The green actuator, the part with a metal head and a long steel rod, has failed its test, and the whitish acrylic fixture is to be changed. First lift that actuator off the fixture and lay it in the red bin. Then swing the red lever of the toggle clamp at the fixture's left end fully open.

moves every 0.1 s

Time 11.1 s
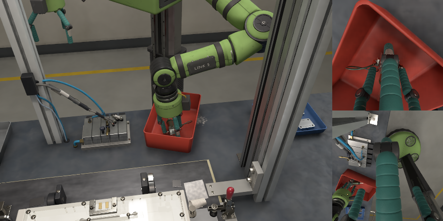C541 R420607455500600500421500561102e373562505 L504672425514599505440513421048e561595437

L497452498
L499439496500499500494
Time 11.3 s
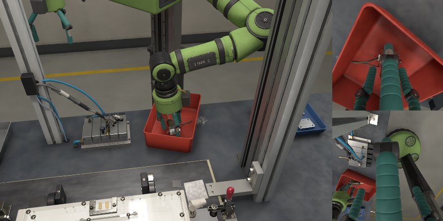C541 R420607455500600500421500561102e373562505 L504667425514599505440513421048e562593437

L503435484498498497500
L507440469497496495486
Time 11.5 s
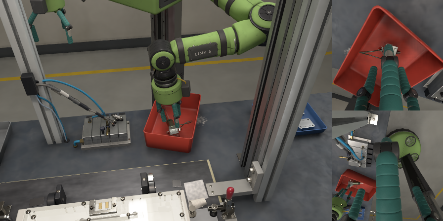C541 R420607455500600500421500561102e373562505 L504657424514599505440512421042e563588436

L511455451495495491500
L514470437495493489492e482502486
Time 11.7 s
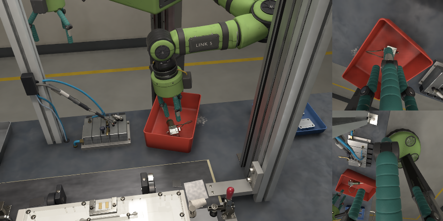C541 R420607455500600500421500561102e373562505 L505648418517598503442512419034e562587435

L516482428494492488500e476511485
L517488424493492487493e471513483
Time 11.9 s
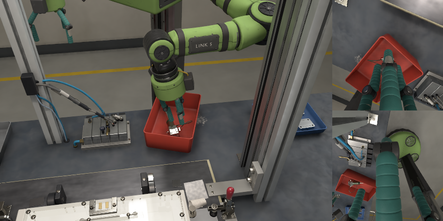C541 R420607455500600500421500561102e373562505 L507645408523597501446513417027e559588433

L517490423493492487500
L517491423492492487494
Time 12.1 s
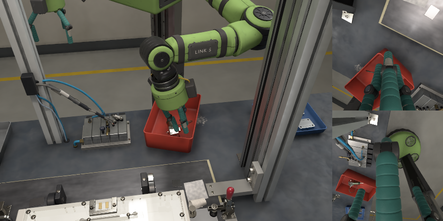C541 R420607455500600500421500561102e373562505 L510644397529596499451514414020e555590430

L517492422492492487500
L518494422492492488496
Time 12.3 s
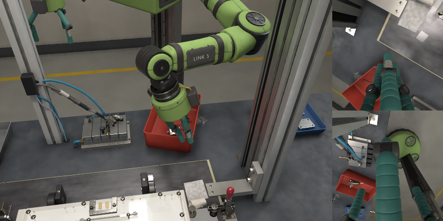C541 R420607455500600500421500561102e373562505 L511643388533594497454514412015e549592427

L518495422493492488500
L518496423493493488500
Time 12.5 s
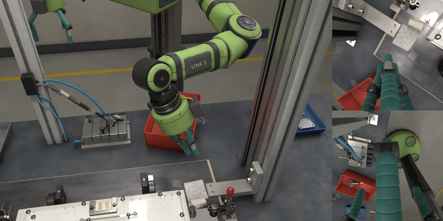C541 R420607455500600500421500561102e373562505 L514641374540591495460513409011e542592424

L518498429493494489500
L518500437493495490500
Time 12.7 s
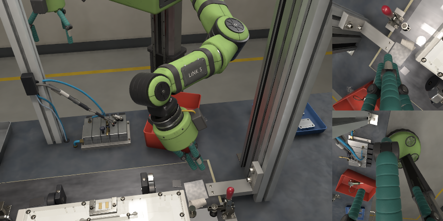C541 R420607455500600500421500561102e373562505 L517641362545589495465513407011e533592421

L519504448494496491500
L522510464495498493503
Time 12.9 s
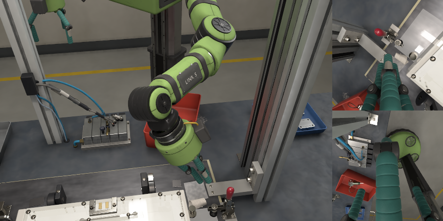C541 R420607455500600500421500561102e373562505 L519641354549587494468512406011e525590419

L522514478497499495503
L517512490498500497503
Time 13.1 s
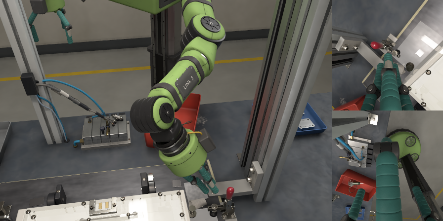C541 R420607455500600500421500561102e373562505 L523643350552585493469511405014e520589418

L510508495498501499495
L504504498
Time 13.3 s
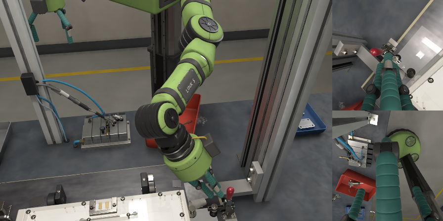C541 R420607455500600500421500561102e373562505 L525645349553585492469511405013e519589418

hold
L500501500500500500500
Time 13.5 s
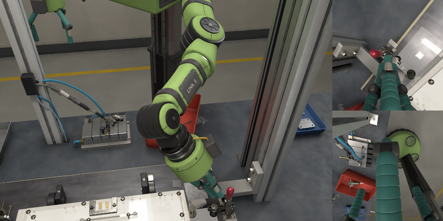C541 R420607455500600500421500561102e373562505 L525645348553585491469510406008e520590418

hold
hold
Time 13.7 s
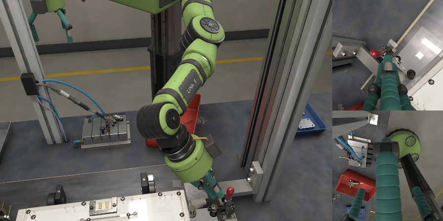C541 R420607455500600500421500561102e373562505 L525645348553585492469510405008e520590418

hold
hold
L506502501
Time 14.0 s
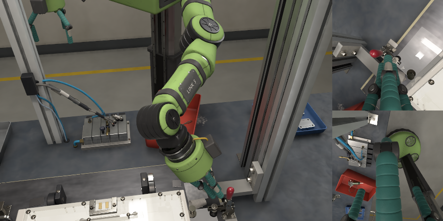C541 R420607455500600500421500561102e373562505 L525645348553585492469510405008e520590418

L512504502
L517504503
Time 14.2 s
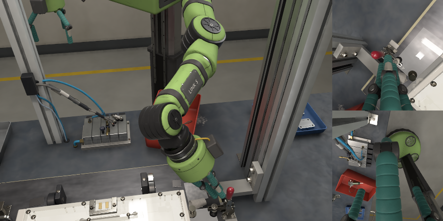C541 R420607455500600500421500561102e373562505 L527646349553585492469510405008e521590418

L519503503
L522502503
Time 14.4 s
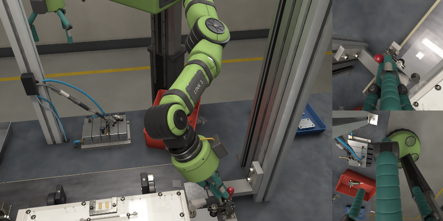C541 R420607455500600500421500561102e373562505 L528646349552585491468510406008e524591419

L528502504
L537505505
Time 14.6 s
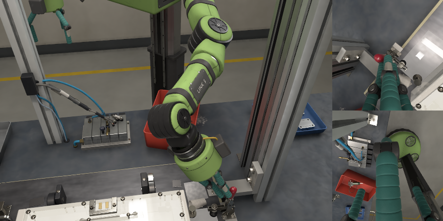C541 R419607455500600500421500561102e373562505 L532646350553584492469510405008e526591419

L540508506
L532511505
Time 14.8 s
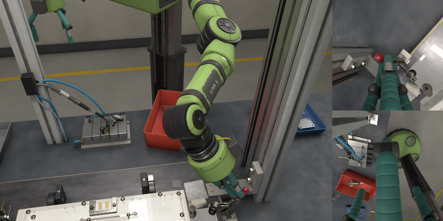C541 R421607455500600500421500561102e373562505 L538648350552585492469510405008e531591420

L528513504
L522514503
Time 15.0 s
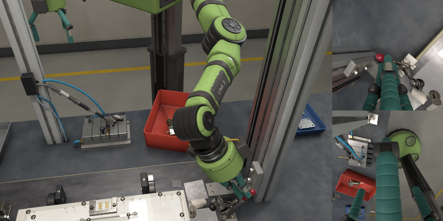C541 R420607455500600500421500561102e373562505 L542649351552585492469510405008e534592421

L519514503
L516513502
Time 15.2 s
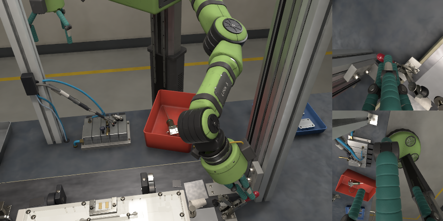C541 R420607455500600500421500561102e373562505 L544651351553585492469510405008e535593422

L513511502
hold
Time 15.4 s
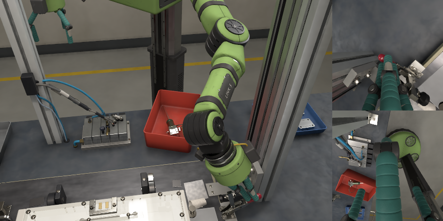C541 R420607455500600500421500561102e373562505 L546653352552585492469510405008e536593422

L504504501
hold
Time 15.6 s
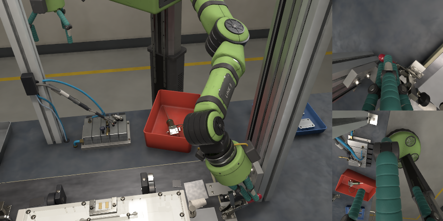C541 R420607455500600500421500561102e373562505 L546653352553585491469510405008e536593422

hold
hold
